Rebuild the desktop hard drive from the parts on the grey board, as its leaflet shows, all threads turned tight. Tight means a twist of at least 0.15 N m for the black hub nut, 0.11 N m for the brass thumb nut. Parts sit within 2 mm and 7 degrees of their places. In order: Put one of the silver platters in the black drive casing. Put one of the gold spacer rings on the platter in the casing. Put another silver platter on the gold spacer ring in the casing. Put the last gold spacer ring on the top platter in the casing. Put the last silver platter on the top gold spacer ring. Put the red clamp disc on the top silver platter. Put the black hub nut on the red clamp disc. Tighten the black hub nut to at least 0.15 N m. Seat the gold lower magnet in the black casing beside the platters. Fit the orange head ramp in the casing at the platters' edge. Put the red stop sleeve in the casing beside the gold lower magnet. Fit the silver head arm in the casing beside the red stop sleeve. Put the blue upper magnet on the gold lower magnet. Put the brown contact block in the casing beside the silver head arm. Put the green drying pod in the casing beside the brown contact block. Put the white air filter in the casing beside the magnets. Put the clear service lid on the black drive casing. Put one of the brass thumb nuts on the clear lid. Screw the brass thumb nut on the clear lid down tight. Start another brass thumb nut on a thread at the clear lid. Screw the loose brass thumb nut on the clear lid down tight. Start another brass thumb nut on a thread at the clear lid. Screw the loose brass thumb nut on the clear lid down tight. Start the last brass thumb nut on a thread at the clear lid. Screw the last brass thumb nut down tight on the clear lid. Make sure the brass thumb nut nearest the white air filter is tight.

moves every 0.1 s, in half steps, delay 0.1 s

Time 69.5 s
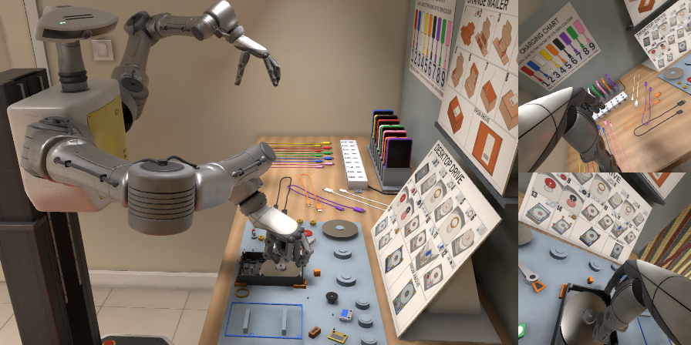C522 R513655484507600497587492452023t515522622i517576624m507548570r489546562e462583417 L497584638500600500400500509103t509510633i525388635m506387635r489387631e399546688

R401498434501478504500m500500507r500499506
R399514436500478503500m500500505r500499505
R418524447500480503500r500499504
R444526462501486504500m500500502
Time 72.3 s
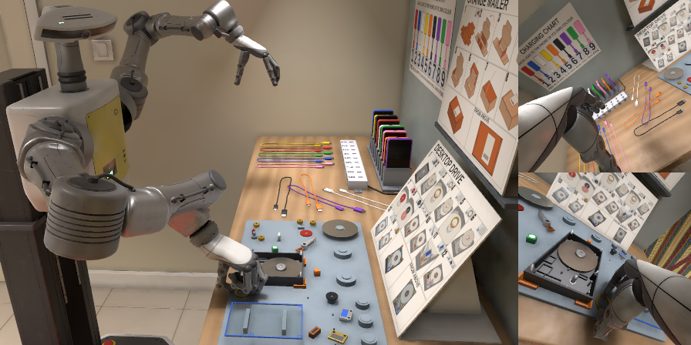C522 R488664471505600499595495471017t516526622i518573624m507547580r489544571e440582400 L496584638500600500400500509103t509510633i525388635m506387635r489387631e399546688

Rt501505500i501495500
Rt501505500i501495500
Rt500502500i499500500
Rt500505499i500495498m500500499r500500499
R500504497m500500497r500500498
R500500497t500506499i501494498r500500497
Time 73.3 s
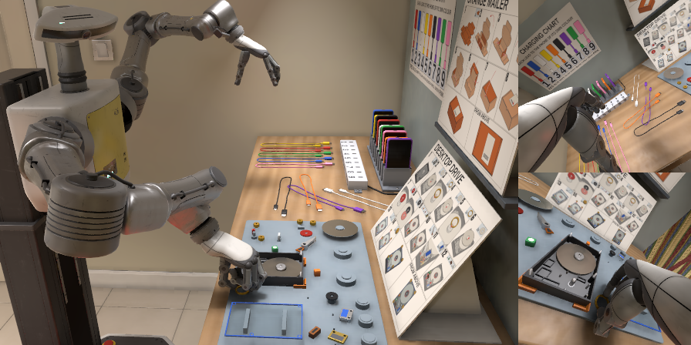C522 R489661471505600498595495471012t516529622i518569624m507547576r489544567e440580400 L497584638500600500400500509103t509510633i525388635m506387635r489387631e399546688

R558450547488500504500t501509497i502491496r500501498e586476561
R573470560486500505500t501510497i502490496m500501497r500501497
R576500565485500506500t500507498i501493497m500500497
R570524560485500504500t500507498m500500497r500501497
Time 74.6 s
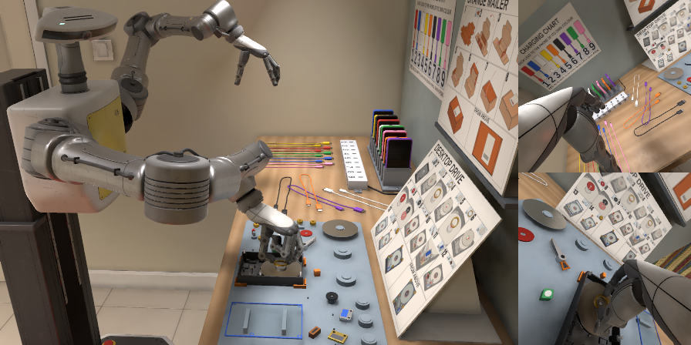C522 R510658490500598482596494471013t516530622i518569624m507548568r489547561e468582423 L497584638500600500400500509103t509510633i525388635m506387635r489387631e399547688

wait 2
R503506498
R505510496
R504512495
hold
R501508494t500507498i501492497
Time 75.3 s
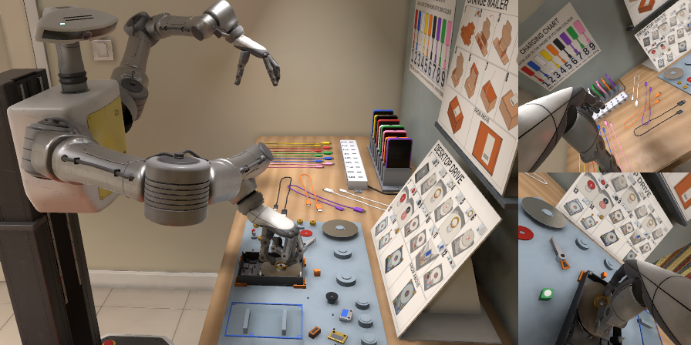C522 R510659489500598482596494471013t516530622i518569624m507548568r489547561e468583423 L497584638500600500400500509103t509510633i525388635m506387635r489387631e399547688

Rt500507498
R501508494t500507498
R502508496t500507498
R503510498t500508498
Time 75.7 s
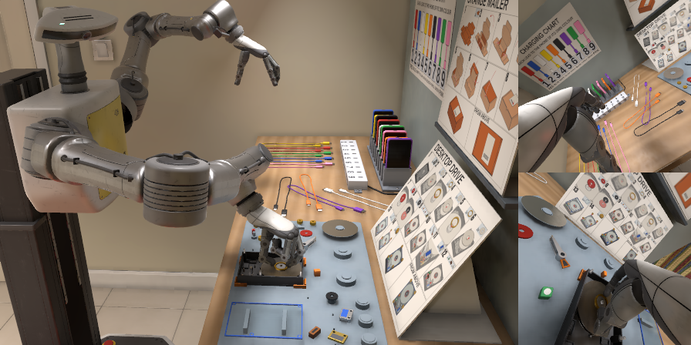C522 R510659489500598482596494471013t516530622i518569624m507548568r489547561e467583423 L497584638500600500400500509103t509510633i525388635m506387635r489387631e399547688

R503508500t500507498
Rt500507498
Rt500507498
Rt500507498
Rt500507498
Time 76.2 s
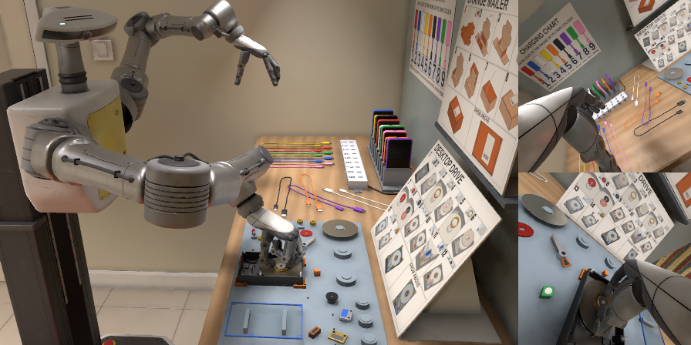C522 R510660489500598482596494471013t516529622i518568624m507548568r489547561e468584423 L497584638500600500400500509103t509510633i525388635m506387635r489387631e399547688

Rt500505499i501495498
Rt500502499i500498499
Rt500499500i500501500
hold
Rt500498500i500502500
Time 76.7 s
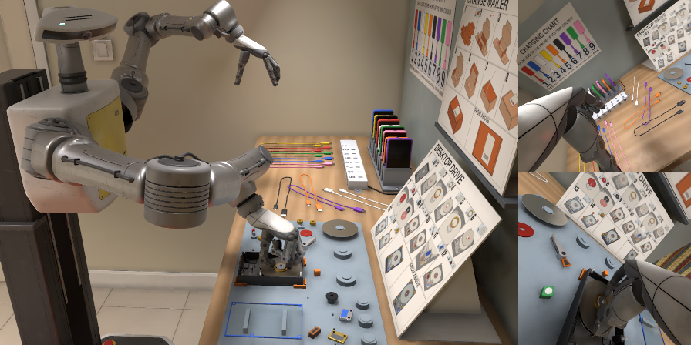C522 R510660489500598482596494471013t516529622i518569624m507548568r489547561e468584423 L497584638500600500400500509103t509510633i525388635m506387635r489387631e399547688

Rt499497500i499505500m500499504r500499503
Rm500499506r500499506
Rt500499500m500500507r500499506
Rt500501500m500500507r500499506
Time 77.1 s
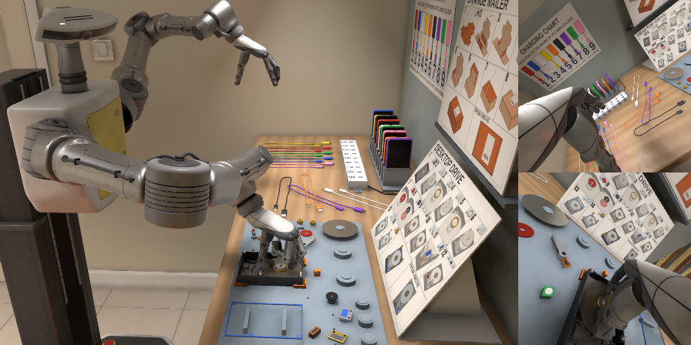C522 R510660489500598482596494471018t516526622i517573624m507547572r489546565e468584423 L497584638500600500400500509103t509510633i525388635m506387635r489387631e399547688

R503498498501502502500m500500506r500498505
R506492501m500499505
R522482516504504502500r500499502
R542474533505506504500
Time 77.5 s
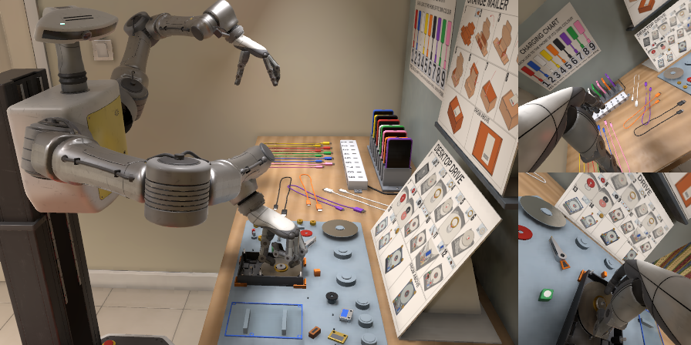C522 R511659489500598483595495470017t516527622i517574624m507547579r489544570e468583423 L497584638500600500400500509103t509510633i525388635m506387635r489387631e399547688

R572476556508510504500
R594482575512512506500
R605492586515514506500
R609498588515514506500
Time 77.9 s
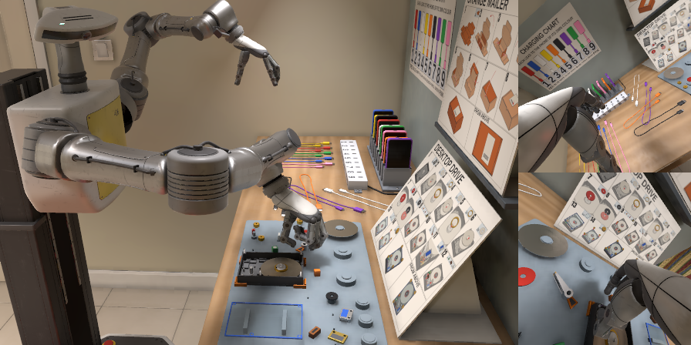C522 R526654503494599489593501463017t516527622i517574624m507547580r489543571e475583434 L497584638500600500400500509103t509510633i525388635m506387635r489387631e399547688

R610502590515516504500
R609504588515516504500
R601506584514514502500
R590508573513512500500
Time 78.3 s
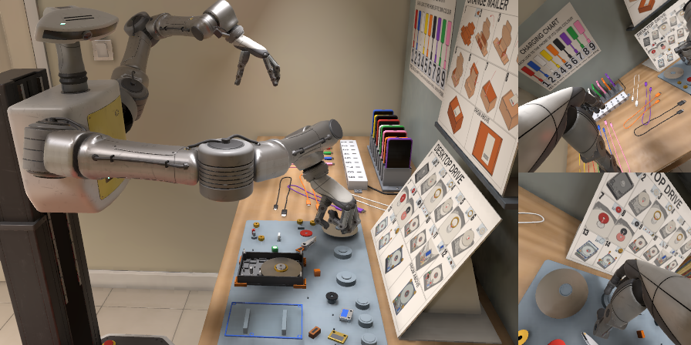C522 R545654519489599499588509454017t516527622i517574624m507547580r489543571e485587455 L497584638500600500400500509103t509510633i525388635m506387635r489387631e399547688

R563510550510508497500
R538510527506506498500
R517508510
hold
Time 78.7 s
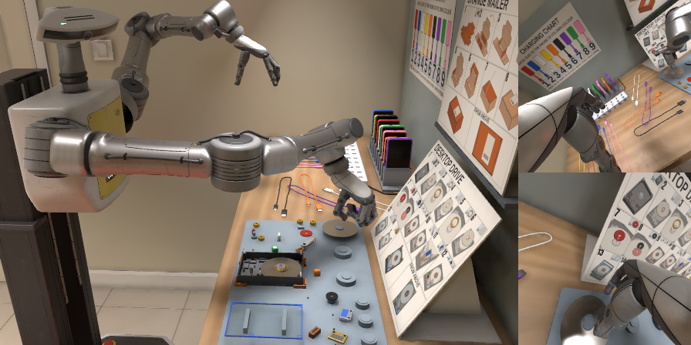C522 R558655531488599506585514449017t516527622i517574624m507547580r489543571e488590472 L497584639500600500400500509103t509510633i525388635m506387635r489387631e399547688

hold
hold
R503504498502500499500
hold
hold
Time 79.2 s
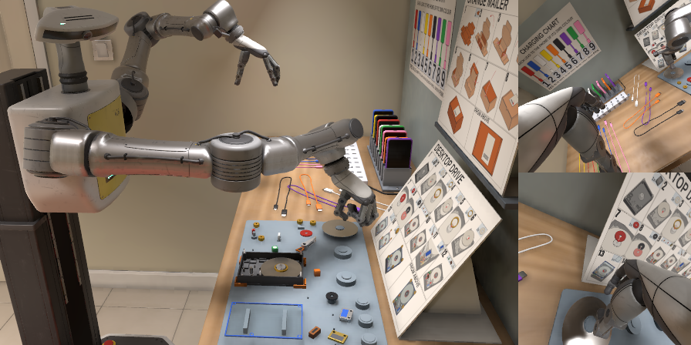C522 R559655532489599507585513449017t516527622i517574624m507547580r489543571e488591473 L497584638500600500400500509103t509510633i525388635m506387635r489387631e399547688

hold
R499516498
R498528501
R500532500
R502526499
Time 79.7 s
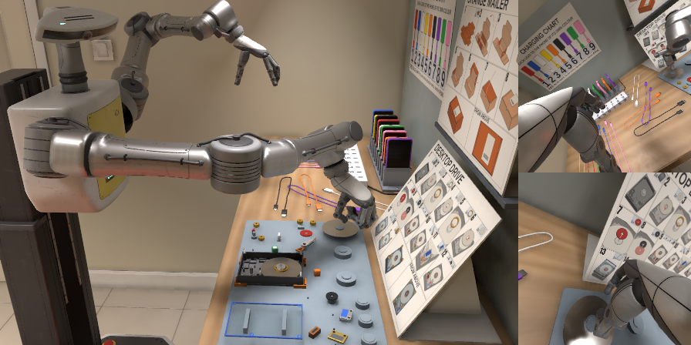C522 R559658532489599507585513449017t516527622i517574624m507547580r489543571e488592473 L497584638500600500400500509103t509510633i525388635m506387635r489387631e399547688

R497518500
R492510503
R491504504
R491502504
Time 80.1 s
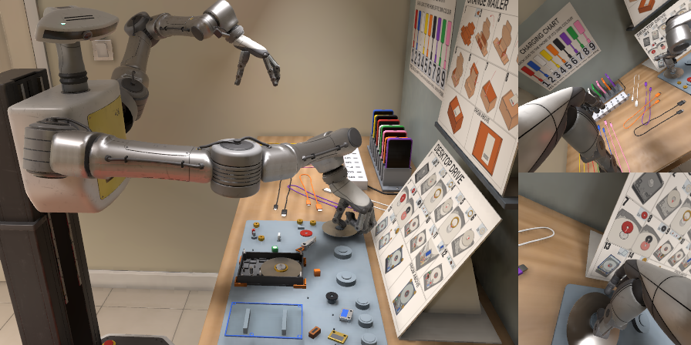C522 R558661533489599507585513449017t516527622i517574624m507547580r489543571e488594473 L497584638500600500400500509103t509510633i525388635m506387635r489387631e399547688

R492504503
R494504502499498498500i500499499
R494502502494498492500
R494500502491500484500t500499500
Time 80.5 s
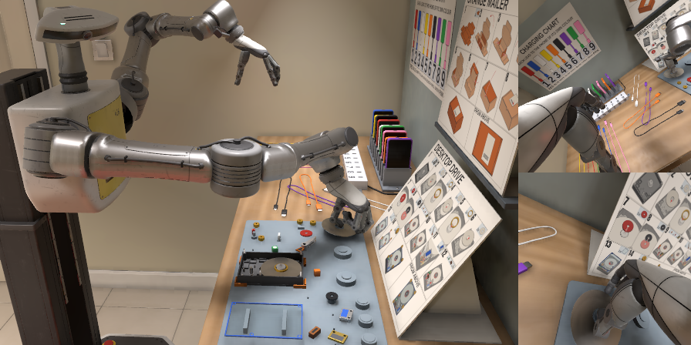C522 R556661533490599507585512449017t516528622i517576624m507547580r489543571e488593472 L497584638500600500400500509103t509510633i525388635m506387635r489387631e399547688

R495500504488500481500i501496499
R497500502487500480500e503492520
R497500502486500478500t500499501i501494498
R496500501487500480500
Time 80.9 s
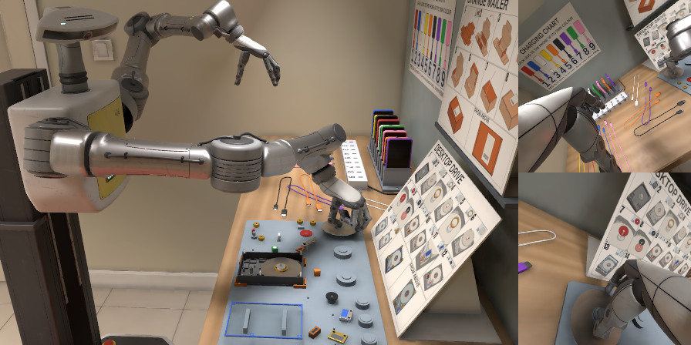C522 R556661534500600500586500449018t516528622i517578624m507547580r489543571e488591473 L497584638500600500400500509103t509510633i525388635m506387635r489387631e399547688

R497502502493500488500i501493498
Ri500500501
R503504498499500498500
Rt500498500i500502500
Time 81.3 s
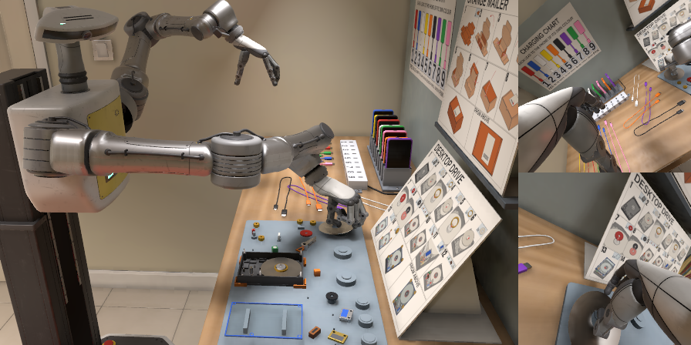C522 R555660534512599494585487449015t516528622i518572623m507547580r489543571e488590474 L496584638500600500400500509103t509510633i525388635m506387635r489387631e399547688

Ri500501500
Rt500501500i500498500
Rt501505500i500496500
Ri500495500
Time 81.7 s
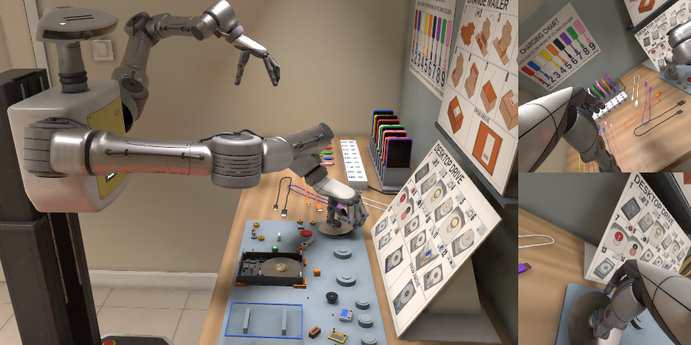C522 R556660534512599493585486449016t516527622i518573624m507547580r489543571e488590474 L497584638500600500400500509103t509510633i525388635m506387635r489387631e399547688

Rt500500501i500499500
Rt500502499i501496498m500500499
Rt500505499i501493497m500500497r500500497
Rm500500496
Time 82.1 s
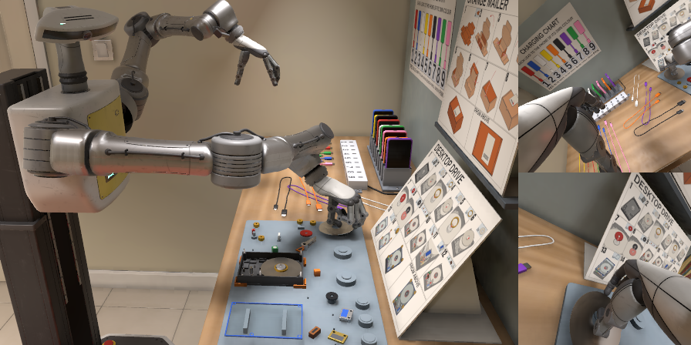C522 R556660534512599493585486449015t516528622i518572624m507547580r489543571e488590474 L497584638500600500400500509103t509510633i525388635m506387635r489387631e399547688

R502500499t500506499r500500497
R500492497t500506499m500500497r500500497
R500484497t500506498m500500497r500500497
R502480499
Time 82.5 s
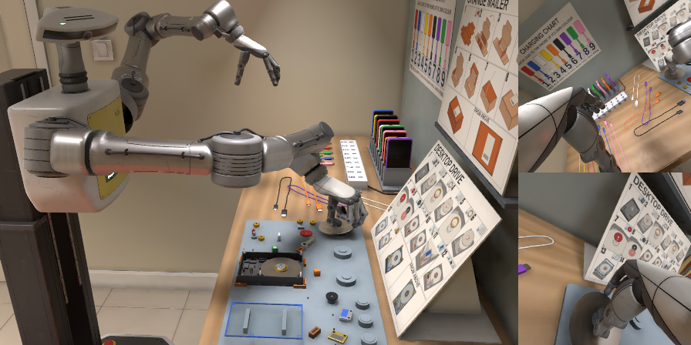C522 R556659534512599493585486449015t516528623i518572624m507547576r489544567e488590474 L497584638500600500400500509103t509510633i525388635m506387635r489387631e399547688

R502476499t500506498m500500497r500501497
R503472498
R502480496t500506499m500500497r500501497
hold
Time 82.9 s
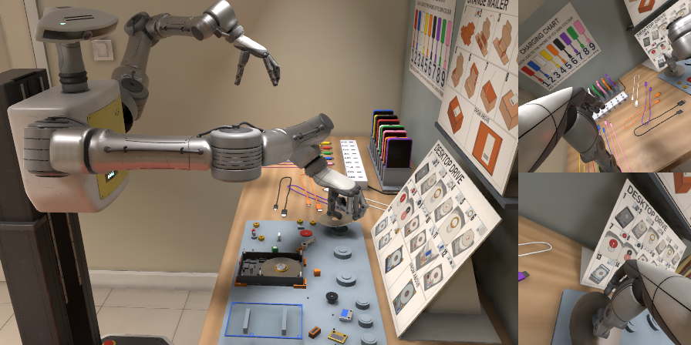C522 R556653534512599493585486449015t516528622i518572624m507547572r489545563e488587473 L497584638500600500400500509103t509510633i525388635m506387635r489387631e399547688

Rt500506498m500500497r500501498
hold
R502504499
Rt500507498m500502499r499501499
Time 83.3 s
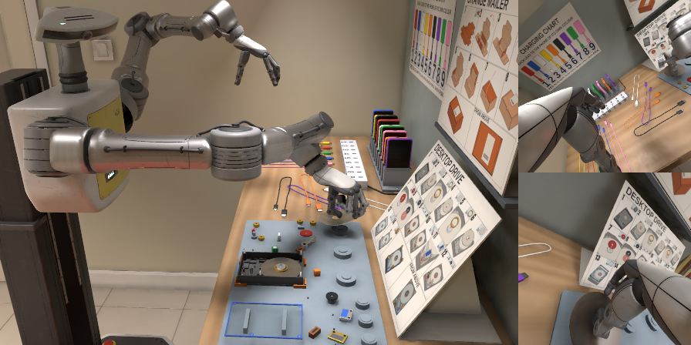C522 R555653534512599493585486449015t516528622i518571624m507547569r489545561e488586473 L497584638500600500400500509103t509510633i525388635m506387635r489387631e399547688

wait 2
R494502489
R484500475501500502500
R466498451
R449498428e487490430
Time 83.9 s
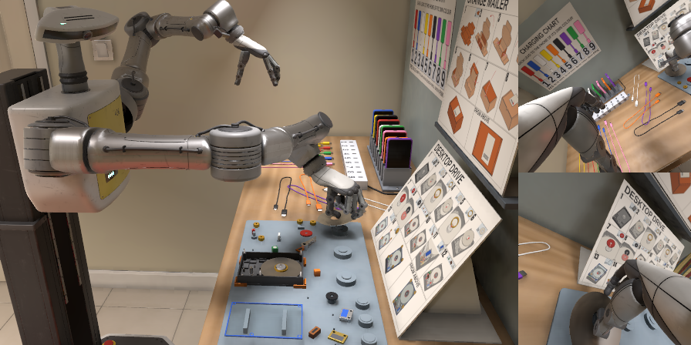C522 R554653532512599493585486449016t516528622i518572624m507549568r488546560e488585471 L497584639500600500400500509103t509510633i525388635m506387635r489387631e399547688

R435500414501500504500e482492416
R428502407
R424506402501502504500
R424504402501502504500
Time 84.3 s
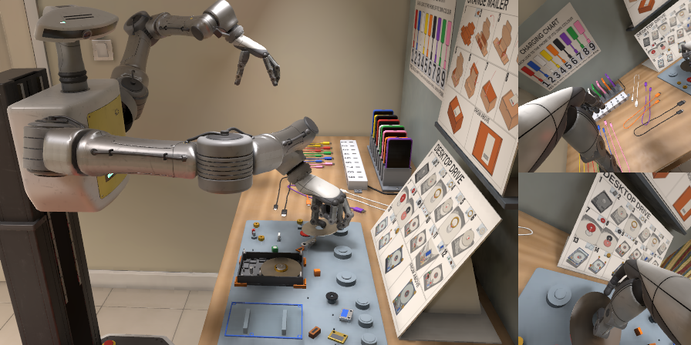C522 R541652516511599494585487449016t516528622i518571624m507549568r488546560e484583452 L497584638500600500400500509103t509510633i525388635m506387635r489387631e399546688

R427504402500500507500
R428504404
R435508414
R443514428501502504500
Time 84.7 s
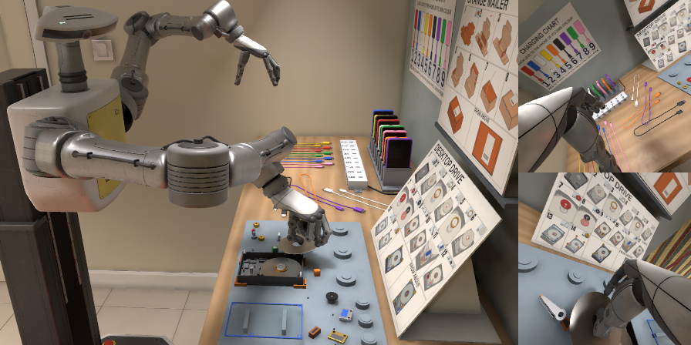C522 R525652497509599494586489449016t516528622i518571624m507549568r488546560e474580432 L497584638500600500400500509103t509510633i525388635m506387635r489387631e399546688

R464518452
R482516473
R497512490500500503500
hold
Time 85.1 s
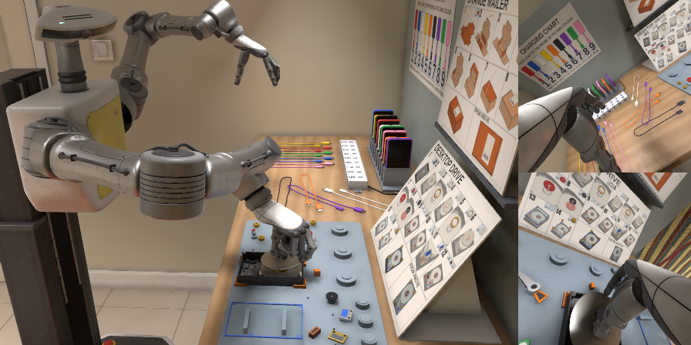C522 R517654486508600495585491449016t516528622i518571624m507549568r488546560e466580422 L496584638500600500400500509103t509510633i525388635m506387635r489387631e399546688

hold
R500502497
hold
hold
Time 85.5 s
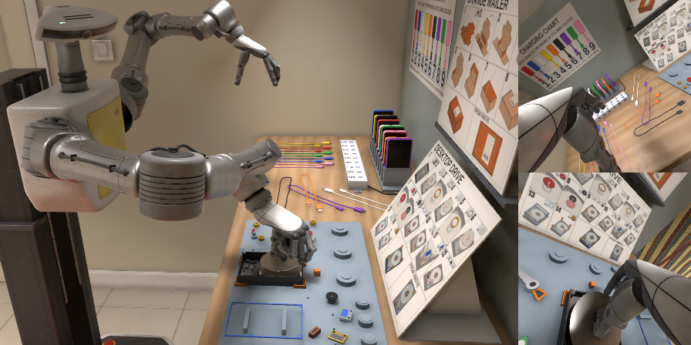C522 R517655486507600495585491449016t516528622i518571624m507549568r488546560e466580422 L497584638500600500400500509103t509510633i525388635m506387635r489387631e399546688

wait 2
R503508498
R503512498
R503514498
R502514499
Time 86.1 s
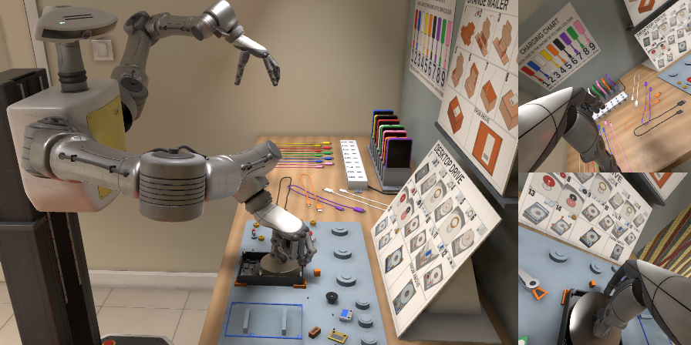C522 R517656486507600495585491449016t516528622i518571624m507549568r488546560e466580422 L497584638500600500400500509103t509510633i525388635m506387635r489387631e399546688

R502514499
R502512499
R503510498
hold
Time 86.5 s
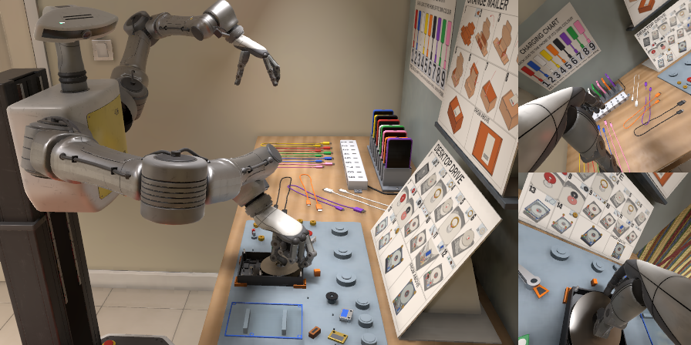C522 R517658486507600495585491449016t516528622i518571624m507549568r488546560e467582422 L497584638500600500400500509103t509510633i525388635m506387635r489387631e399546688

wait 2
Rt500503499i500497499
Rt500501500i500499500
Rt500499500i500501500
hold
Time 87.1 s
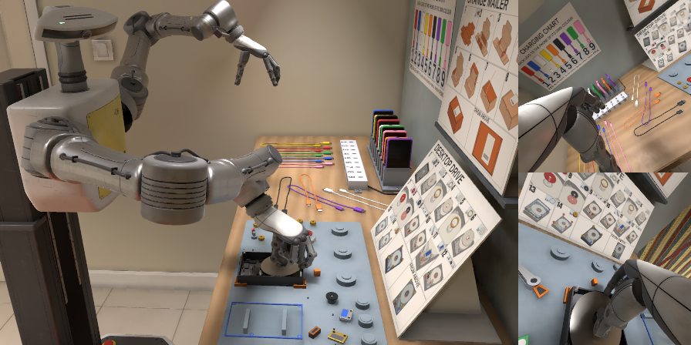C522 R517658486507600495585491449016t516528622i518572624m507549568r488546560e467582422 L497584638500600500400500509103t509510633i525388635m506387635r489387631e399546688

Rt500498500i500502500
Rt500497500i500502500
Rt499496500i499503500
Rt499496500
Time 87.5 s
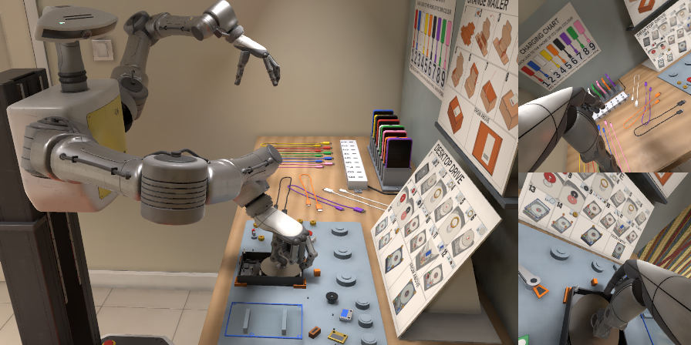C522 R517658486507600495585491449017t516527622i518573624m507549568r488546560e467582422 L497584638500600500400500509103t509510633i525388635m506387635r489387631e399546688

Rt499496501i500501500
Rt499496501
R502502499
R502496499t499496501
R503488510500498500500
R510480530500494500500t500499500i500501500m500499502r500499502
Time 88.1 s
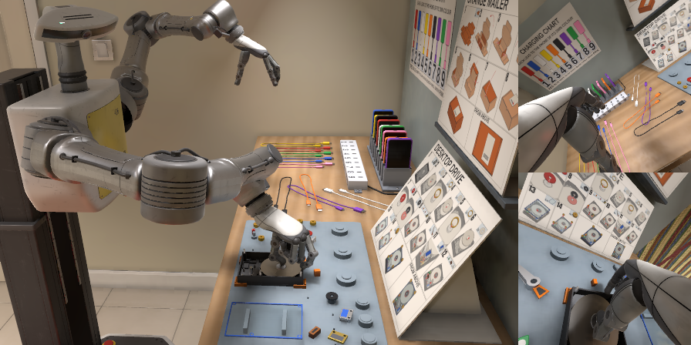C522 R517658486507600495585491449023t515523622i517575624m507549568r488546560e467581422 L497584638500600500400500509103t509510633i525388635m506387635r489387631e399546688

R518478561501490502500t501503500m500499506r500499505
R527482592501486502500m500498508r501497507
R529492616504482502500m500499508r501498507
R532498623504482502500m499500506r501499505
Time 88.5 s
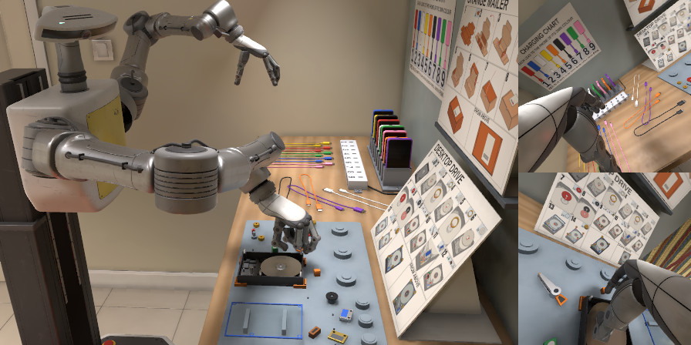C522 R520653498506600495589492454021t515524623i517576624m507547573r489545565e473580430 L496584638500600500400500509103t509510633i525388635m506387635r489387631e399546688

R531508622504482502500r500500504
R529516616501482502500m500500502
R524524592501484502500m500500501
R517524562503490500500
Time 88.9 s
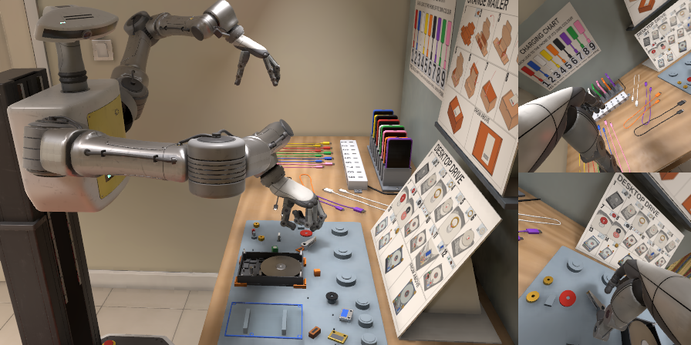C522 R526654523505600497594495466020t515525623i517576624m506547579r489544571e482583449 L497584638500600500400500509103t509510633i525388635m506387635r489387631e399546688

R508520531503494498500e510520537
R504512509
hold
hold
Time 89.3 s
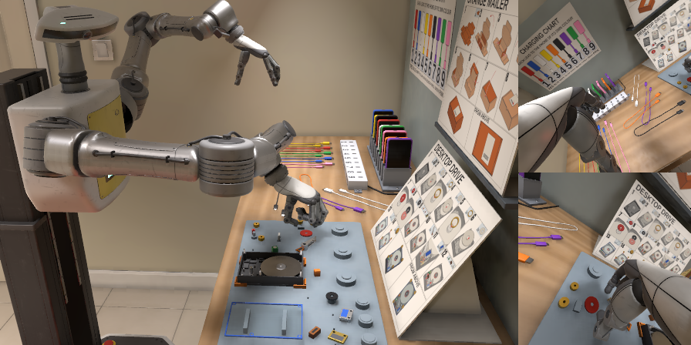C522 R528657532505600498595494471020t515525623i517576624m507547580r489544571e485586456 L497584638500600500400500509103t509510633i525388635m506387635r489387631e399547688

hold
hold
hold
hold
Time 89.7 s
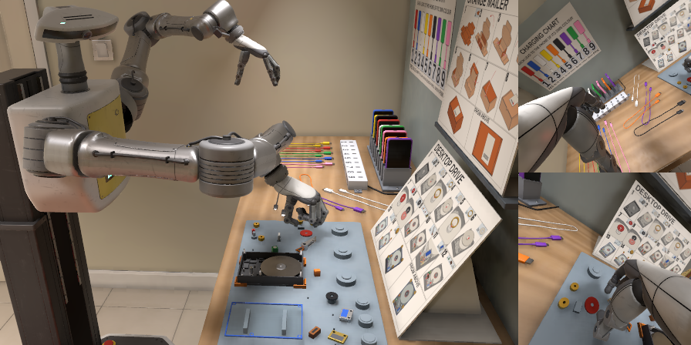C522 R528657532506600499595494471020t515525623i517576624m507547580r489544571e485586456 L497584638500600500400500509103t509510633i525388635m506387635r489387631e399547688

R503506500
R502512503
R505520506
R504524509
R504526509
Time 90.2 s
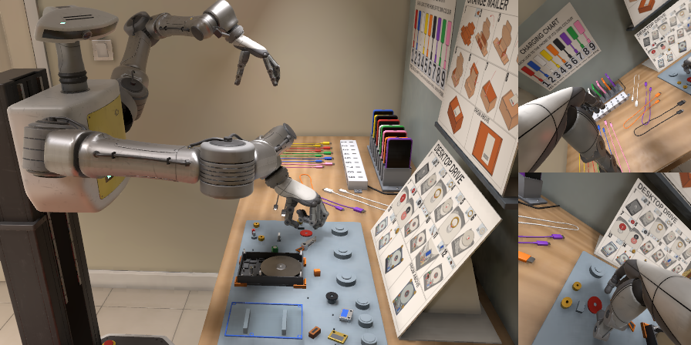C522 R528660534505600499595494471020t515525623i517576624m507547580r489544571e485588457 L497584638500600500400500509103t509510633i525388635m506387635r489387631e399547688

R504526505
R503522500
R502516499501500502500
hold
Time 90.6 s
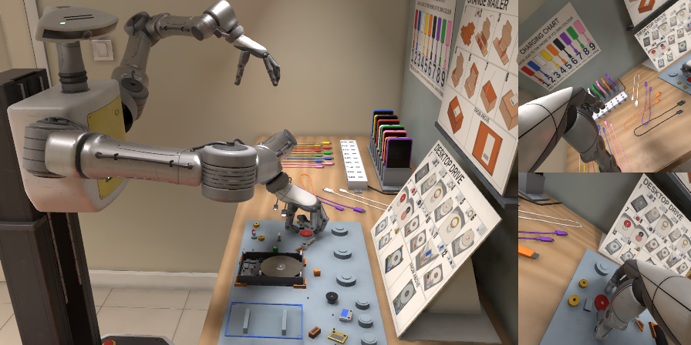C522 R529664535505600499595494471020t515525623i517576624m507547580r489544571e486590459 L497584638500600500400500509103t509510633i525388635m506387635r489387631e399547688

hold
Rt500499500
hold
Rt500502500i500498500
Rt501505500i501495500
hold
Ri501495500
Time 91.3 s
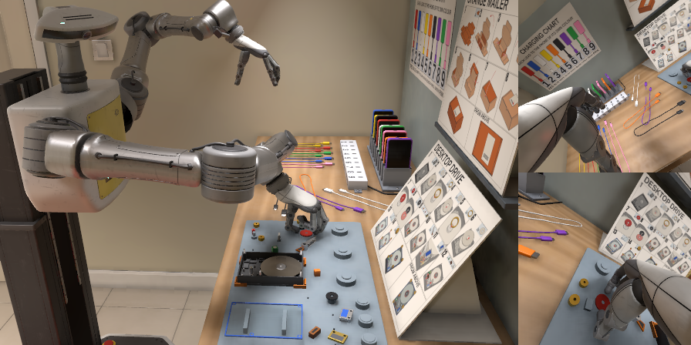C522 R529664535505600499595495471019t516526622i518574624m507547580r489544571e486591459 L497584638500600500400500509103t509510633i525388635m506387635r489387631e399547688

Rt501504501i500495500
Rt501504501i500499500
Rt500502500i500497499
Rt500504499i500495498m500500498r500500498
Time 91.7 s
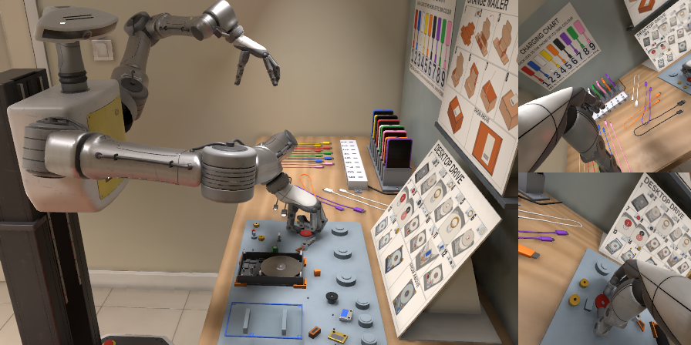C522 R529664535505600499595495471014t516529622i518571624m507547580r489544571e486591459 L497584638500600500400500509103t509510633i525388635m506387635r489387631e399547688

Rt501506498i501493498m500500497r500500497
R503502498m500500497r500500497
R502498496t501507498i501493498m500500497r500501497
R500488493t501508498i501492497m500500497r500501497
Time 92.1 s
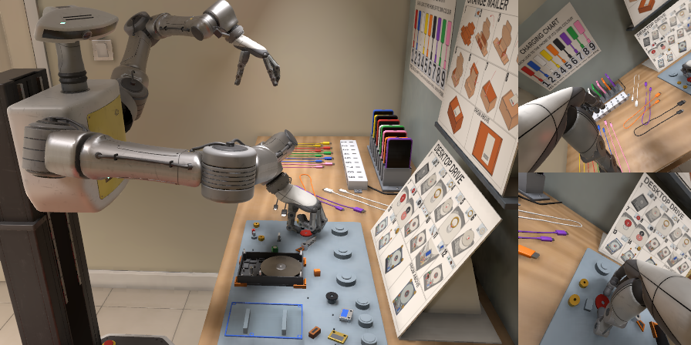C522 R529664535505600499595495471013t516529622i518570624m507547577r489544569e486591459 L497584638500600500400500509103t509510633i525388635m506387635r489387631e400547688

R496478485t501509498m500500497r500500497
R488468467t501507498i501493497m500500497r500500497
R481466444m500500497r500501497
R471470424t500508498i501492497m500500497r500501497
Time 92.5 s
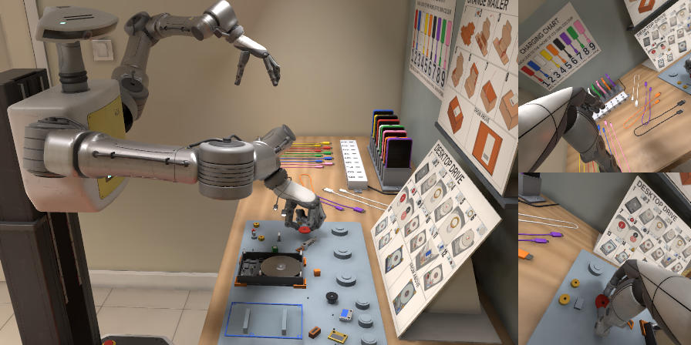C522 R527660532505600499595495470013t516529622i518570624m507547573r489544565e485587455 L497584638500600500400500509103t509510633i525388635m506387635r489387631e399547688

R467480412t501510497i502490496m500500497r500501497
R464492405t501511497i502489495m500500497r500501498
R464500402t501512497i502488495m500501498r500501498
R463504400t501514496i502486494m500501498
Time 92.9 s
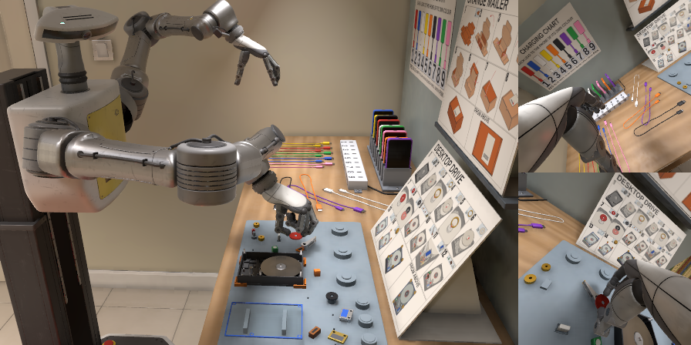C522 R520655515505600499595495471013t516529622i518570624m507547570r489546561e478582439 L497584638500600500400500509103t509510633i525388635m506387635r489387631e399547688

R462504403t501515495i502485493
R467508412t501515495i503485493
R472510426t501515495
R483512450t501515495
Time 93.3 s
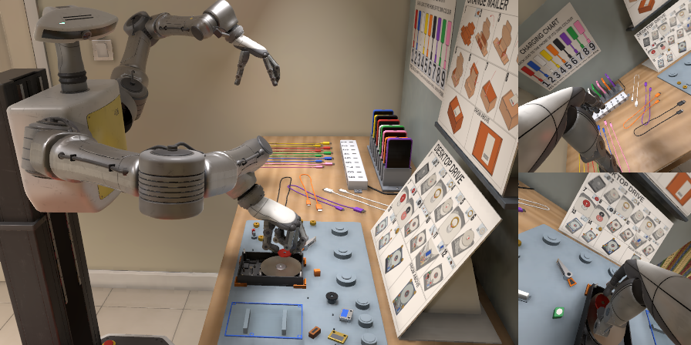C522 R513655496505600499595495471013t516529623i518570624m507548568r489546560e466579422 L497584638500600500400500509103t509510633i525388635m506387635r489387631e399547688

R492512473t501515495
R499510488498500501500t501514496i502486494
Rt500509497i501490496m500501500
Rt501507498i501493497r500501500
